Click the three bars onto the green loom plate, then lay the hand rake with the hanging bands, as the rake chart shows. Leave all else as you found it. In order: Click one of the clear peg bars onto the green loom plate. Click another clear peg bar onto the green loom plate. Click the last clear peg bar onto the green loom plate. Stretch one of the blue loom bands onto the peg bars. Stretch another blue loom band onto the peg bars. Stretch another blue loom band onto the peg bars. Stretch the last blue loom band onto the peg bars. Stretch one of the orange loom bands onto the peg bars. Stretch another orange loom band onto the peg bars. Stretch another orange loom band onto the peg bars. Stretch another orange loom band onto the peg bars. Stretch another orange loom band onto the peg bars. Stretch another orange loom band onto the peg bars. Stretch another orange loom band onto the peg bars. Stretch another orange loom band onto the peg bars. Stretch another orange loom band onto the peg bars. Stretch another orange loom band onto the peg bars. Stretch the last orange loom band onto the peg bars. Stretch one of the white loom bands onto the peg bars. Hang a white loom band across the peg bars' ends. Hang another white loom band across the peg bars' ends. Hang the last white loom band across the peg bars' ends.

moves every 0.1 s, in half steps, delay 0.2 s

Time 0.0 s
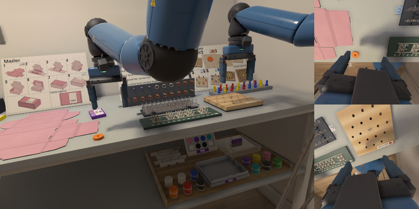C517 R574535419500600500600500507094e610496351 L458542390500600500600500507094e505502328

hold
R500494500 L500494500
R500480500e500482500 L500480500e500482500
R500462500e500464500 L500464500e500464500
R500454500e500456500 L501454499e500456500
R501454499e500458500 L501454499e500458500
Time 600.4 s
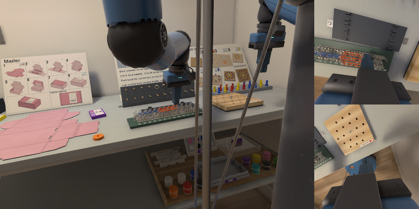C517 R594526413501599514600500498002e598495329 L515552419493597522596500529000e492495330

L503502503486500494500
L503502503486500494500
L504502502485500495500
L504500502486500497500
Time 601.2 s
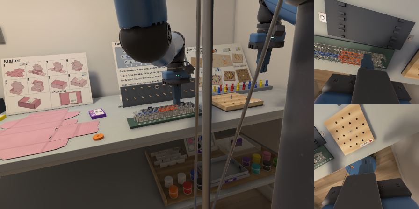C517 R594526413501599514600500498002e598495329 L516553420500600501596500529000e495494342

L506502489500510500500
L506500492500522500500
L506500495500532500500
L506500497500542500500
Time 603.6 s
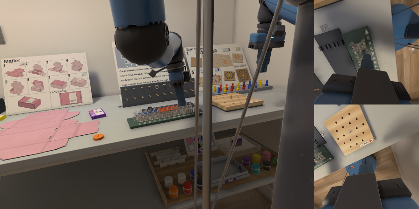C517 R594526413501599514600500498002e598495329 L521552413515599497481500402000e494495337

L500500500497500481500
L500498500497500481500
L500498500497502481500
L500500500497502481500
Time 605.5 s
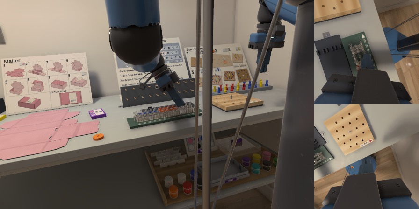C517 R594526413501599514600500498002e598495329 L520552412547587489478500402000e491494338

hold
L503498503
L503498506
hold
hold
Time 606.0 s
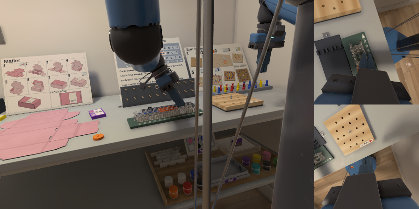C517 R594526413501599514600500498002e598495329 L520552412547587489478500402004e491494338

hold
L501500499502502511500
L501502499506504521500
L501500499507506526500
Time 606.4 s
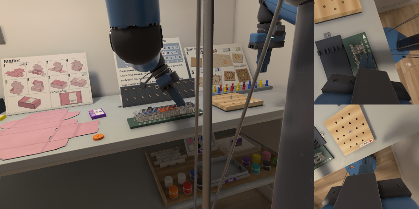C517 R594526413501599514600500498002e598495329 L520552412546588489478500402004e491494339

L501500499507504526500
L500502500507504526500
L500502500507504526500
L500500500507504526500
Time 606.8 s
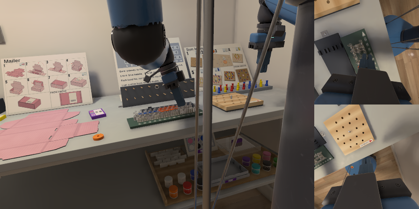C517 R594526413501599514600500498002e598495329 L520552412528596493474501403004e492495337

L500500500506506524500
L500502500506508524500
L500502500505512523500
L499500499504528513500
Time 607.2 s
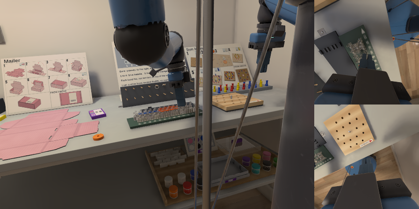C517 R594526413501599514600500498002e598495329 L520552412508600498470501405004e494495336

L497500497501544504500
L497500497500552500500
L497500497499554499500
L497500497500554500500
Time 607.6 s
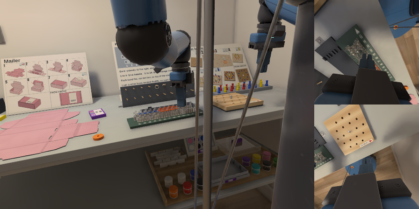C517 R594526413501599514600500498002e598495329 L520553412499600500447500415004e494495336

L497500497500552500500
L497500497500552500500
L496500498500554500500
L496500498500554500500
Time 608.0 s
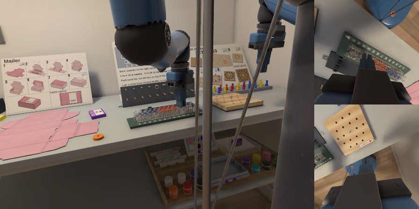C517 R594526413501599514600500498002e598495329 L519553411500600500417500444004e494495336

L494500500500554500500
L494500500500552500500
L497500500500548500500
L497500500500528500500
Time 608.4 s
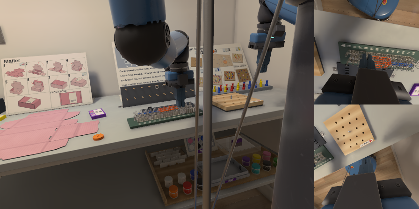C517 R594526413501599514600500498002e598495329 L518553411500600500402500482004e494495335

L499500499500508500500
L500500500
L500500500500500500500
hold
hold
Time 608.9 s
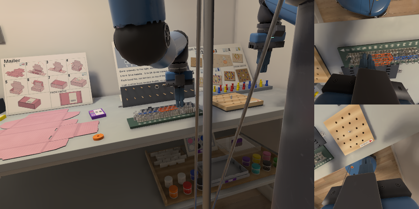C517 R594526413501599514600500498002e598495329 L518553411500600500400500500004e494495335

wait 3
L501500499
hold
hold
L499494499
L500488500500494497500
L501490501502472490500
L503498500504452480500
L500500500501438475500
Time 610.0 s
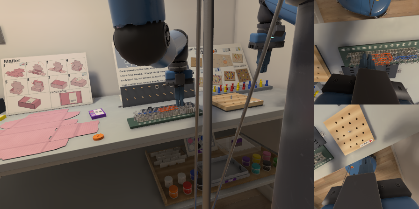C517 R594526413501599514600500498002e598495329 L518551411501600500400501498004e494495335

L501498501498432472500
L501498504497432470500
L500498506493432469500
L500498506489432467500
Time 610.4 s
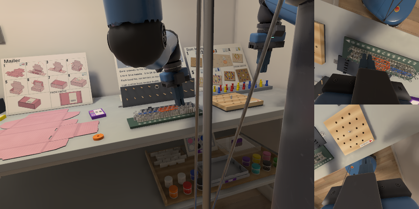C517 R594526413501599514600500498002e598495329 L518551411517598505412518455004e492495330

L500496506486434467500
L497496506482436465500
L495496507479436465500
L494496505476438465500
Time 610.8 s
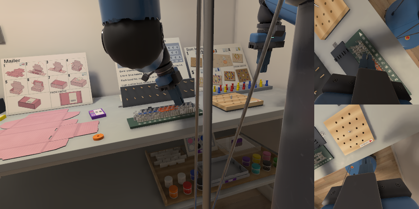C517 R594526413501599514600500498002e598495329 L518550413537592511453529417004e491495326

L493498507472442463500
L493498507472446463500
L493498507473454468500
L496504504481472479500
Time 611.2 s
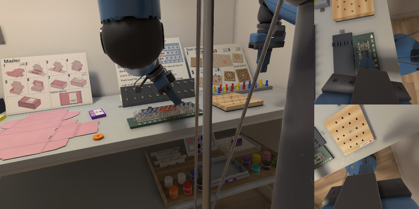C517 R594526413501599514600500498002e598495329 L517550414555582516504517401004e491495325

L497508503492488491500
L499512501
L500512500
hold
